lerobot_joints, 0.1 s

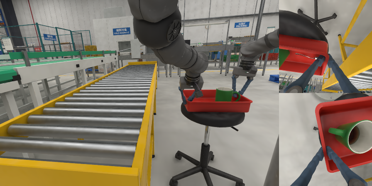R joints 42 41 -57 46 95 -74 37, 553 -460 29, 4 13 -99, 35 93 14, 3. L joints 35 -12 -61 46 22 -59 56, 571 -150 30, 46 -18 -87, 36 93 0, 3. Camera -43 245 304, 93 -20 -30, -23 -97 -5
{"right_j1.pos": 41.7, "right_j2.pos": 41.1, "right_j3.pos": -57.2, "right_j4.pos": 45.7, "right_j5.pos": 94.9, "right_j6.pos": -73.5, "right_j7.pos": 37.4, "right_grip.pos": 2, "left_j1.pos": 34.6, "left_j2.pos": -12.3, "left_j3.pos": -61.4, "left_j4.pos": 46.1, "left_j5.pos": 21.9, "left_j6.pos": -59.3, "left_j7.pos": 56.0, "left_grip.pos": 2}

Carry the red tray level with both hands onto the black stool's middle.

{"right_j1.pos": 41.4, "right_j2.pos": 41.4, "right_j3.pos": -57.1, "right_j4.pos": 46.3, "right_j5.pos": 94.7, "right_j6.pos": -72.8, "right_j7.pos": 37.2, "right_grip.pos": 35, "left_j1.pos": 34.5, "left_j2.pos": -12.2, "left_j3.pos": -61.4, "left_j4.pos": 46.1, "left_j5.pos": 21.9, "left_j6.pos": -59.1, "left_j7.pos": 55.9, "left_grip.pos": 35}
